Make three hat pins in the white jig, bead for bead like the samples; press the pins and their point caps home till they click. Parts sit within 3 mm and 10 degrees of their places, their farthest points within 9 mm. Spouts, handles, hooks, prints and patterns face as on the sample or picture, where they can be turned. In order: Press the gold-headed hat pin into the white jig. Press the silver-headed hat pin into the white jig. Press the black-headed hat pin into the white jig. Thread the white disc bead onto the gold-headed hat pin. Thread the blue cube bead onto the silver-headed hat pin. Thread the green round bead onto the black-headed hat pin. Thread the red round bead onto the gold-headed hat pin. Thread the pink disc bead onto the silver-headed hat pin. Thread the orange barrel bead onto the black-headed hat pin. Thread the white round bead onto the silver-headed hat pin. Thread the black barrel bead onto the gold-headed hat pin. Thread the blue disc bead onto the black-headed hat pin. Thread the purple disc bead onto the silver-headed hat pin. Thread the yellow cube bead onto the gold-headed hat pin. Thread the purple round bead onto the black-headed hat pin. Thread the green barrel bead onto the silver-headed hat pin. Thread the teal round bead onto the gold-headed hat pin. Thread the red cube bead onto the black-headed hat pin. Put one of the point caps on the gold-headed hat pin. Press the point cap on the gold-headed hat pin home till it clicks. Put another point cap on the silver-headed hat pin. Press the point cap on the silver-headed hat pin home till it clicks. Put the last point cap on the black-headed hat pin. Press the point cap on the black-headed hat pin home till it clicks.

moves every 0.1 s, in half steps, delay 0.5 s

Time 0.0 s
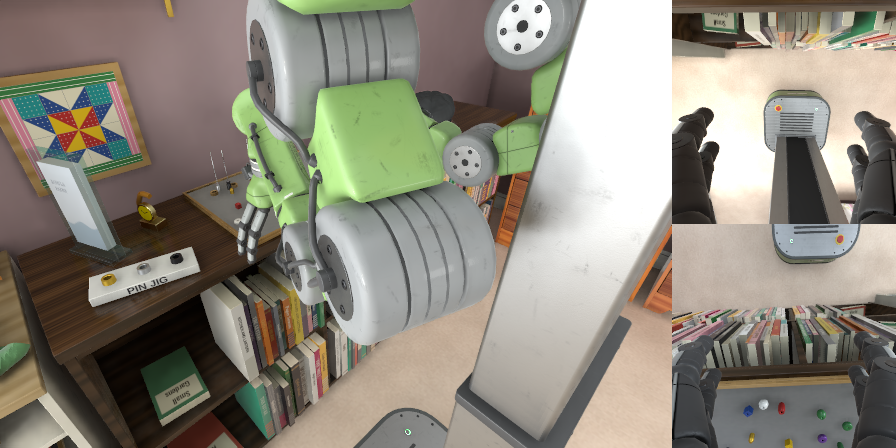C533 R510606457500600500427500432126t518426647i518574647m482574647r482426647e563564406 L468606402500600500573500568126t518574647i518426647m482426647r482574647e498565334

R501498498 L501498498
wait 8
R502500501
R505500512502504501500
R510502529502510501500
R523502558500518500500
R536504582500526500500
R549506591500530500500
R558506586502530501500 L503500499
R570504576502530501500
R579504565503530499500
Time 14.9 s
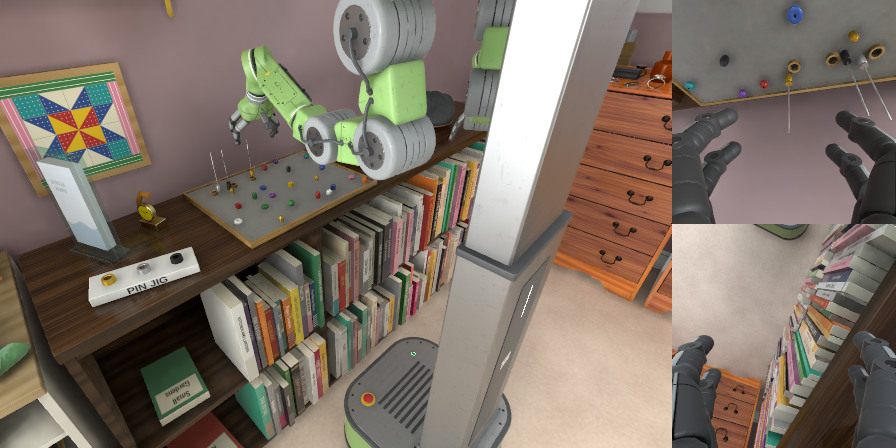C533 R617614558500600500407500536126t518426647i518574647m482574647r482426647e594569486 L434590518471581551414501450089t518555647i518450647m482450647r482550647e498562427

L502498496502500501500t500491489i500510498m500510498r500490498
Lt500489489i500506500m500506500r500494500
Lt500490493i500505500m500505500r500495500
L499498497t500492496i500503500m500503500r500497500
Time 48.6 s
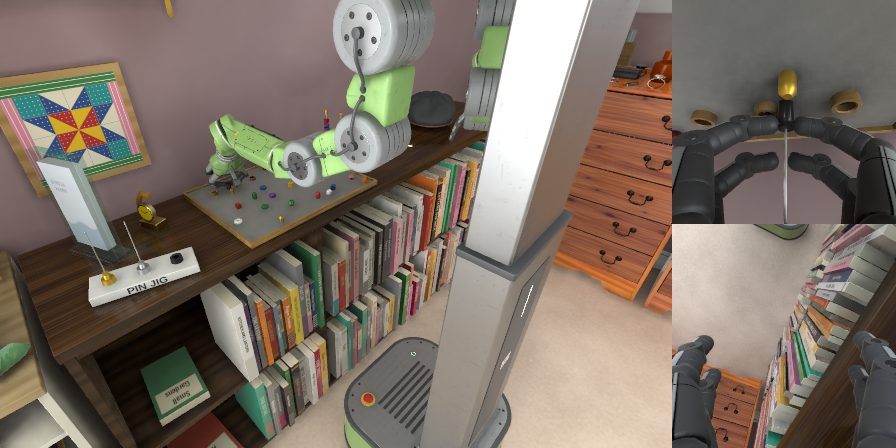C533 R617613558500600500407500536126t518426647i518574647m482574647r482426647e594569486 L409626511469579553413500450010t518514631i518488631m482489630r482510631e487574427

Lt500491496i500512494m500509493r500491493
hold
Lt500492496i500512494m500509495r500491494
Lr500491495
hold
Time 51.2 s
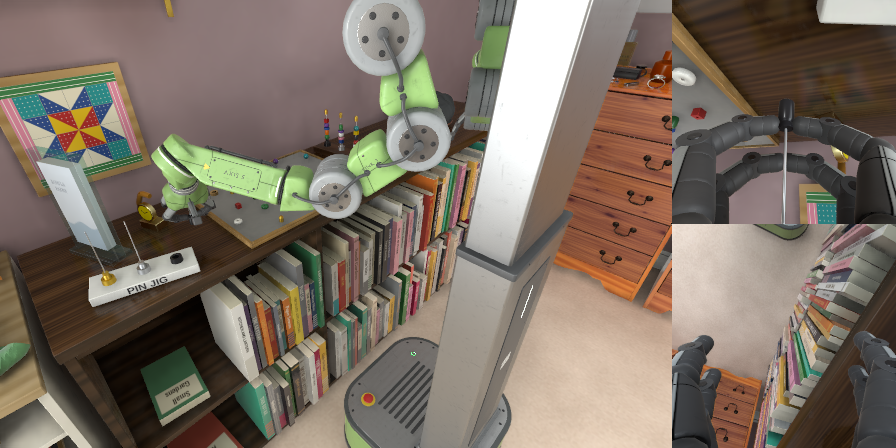C533 R617613557500600500407500536126t518426647i518574647m482574647r482426647e594569486 L404615442469578554413500450008t518513631i518489631m482494629r482505630e500577402

L499508475
hold
hold
hold
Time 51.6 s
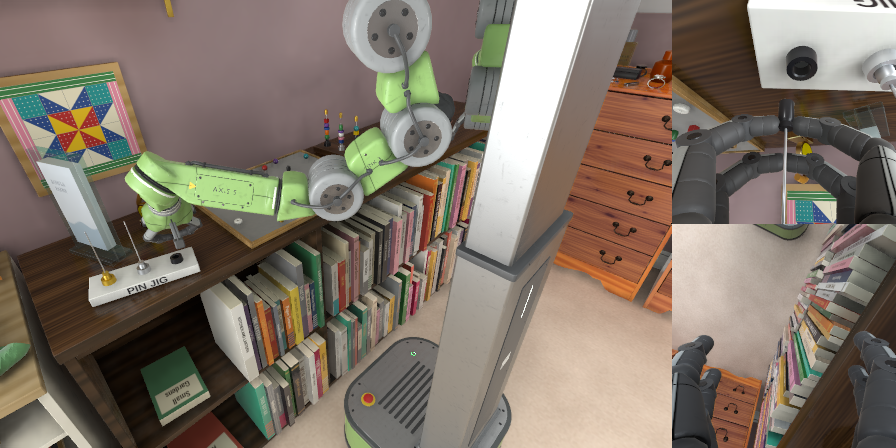C533 R617613557500600500407500536126t518426647i518574647m482574647r482426647e594569486 L403615422469578554413500450008t518513631i518489631m482494629r482505630e498576398

hold
hold
L503498499
hold
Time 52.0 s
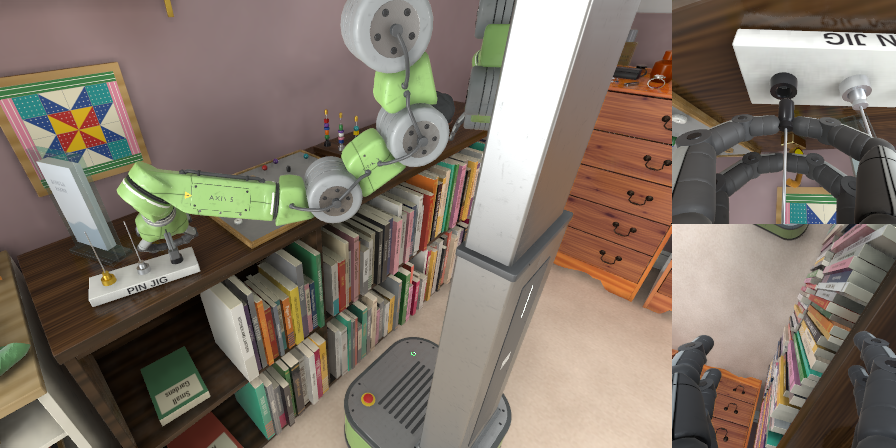C533 R617613557500600500407500536126t518426647i518574647m482574647r482426647e594569486 L402616417469579554413500450008t518513631i518489631m482494629r482505630e497576396

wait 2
L504506500
L506514501
L504518500
L503516499
L501514498
L501514498
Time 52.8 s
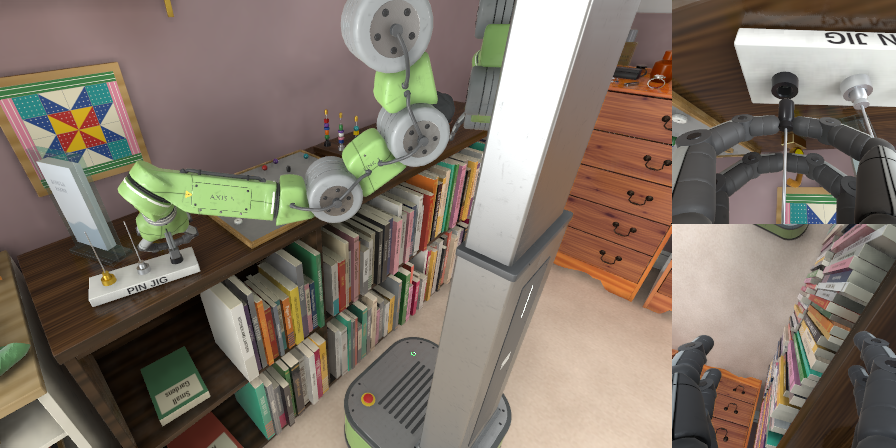C533 R617613557500600500407500536126t518426647i518574647m482574647r482426647e594569486 L402616417469579553413500450008t518513631i518489631m482494629r482505630e497576397

L501510498
hold
hold
L503508499t500490494i500515490m500511493r500488492
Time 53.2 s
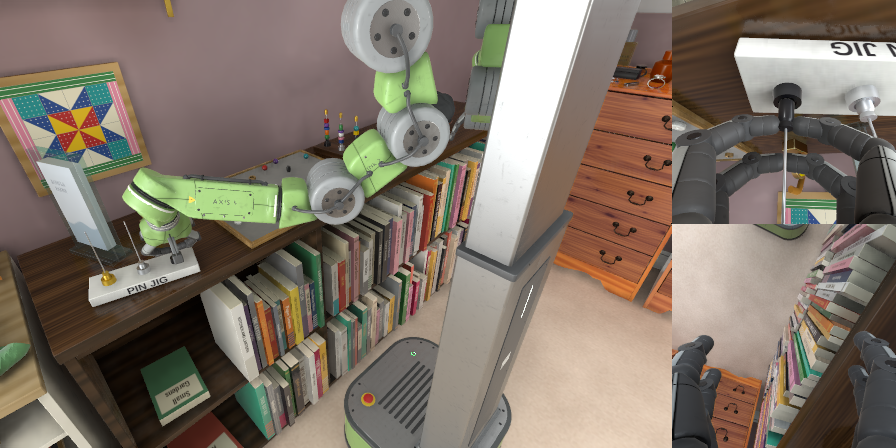C533 R617613557500600500407500536126t518426647i518574647m482574647r482426647e594569486 L403620418469579553413500450008t518513631i518489631m482494629r482505630e498577397

L503516499t500484490i500524483m500520486r500480485
L500522500t500479484i500530474m500526477r500473476
L501528498i500531474
L503528499m500527477r500473476
Lt501478485i500531475
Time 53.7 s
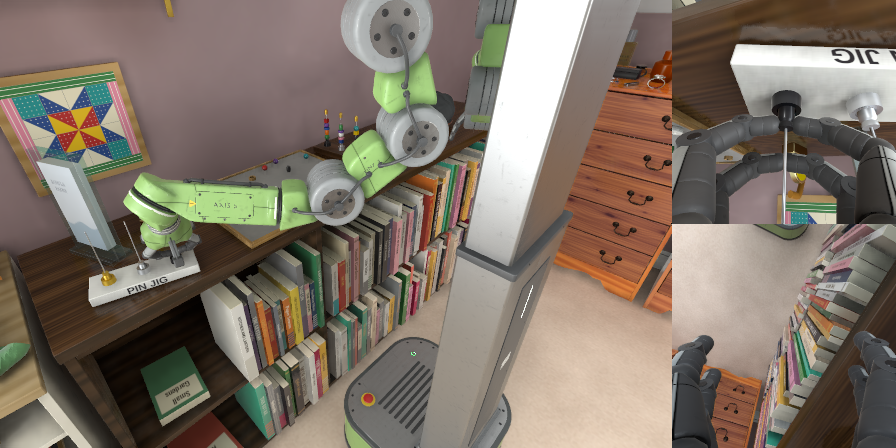C533 R617613557500600500407500536126t518426647i518574647m482574647r482426647e594569486 L403621417469579553413500450008t518513631i518489631m482494629r482505630e498577397

hold
L503524499
L503514499
L504504497
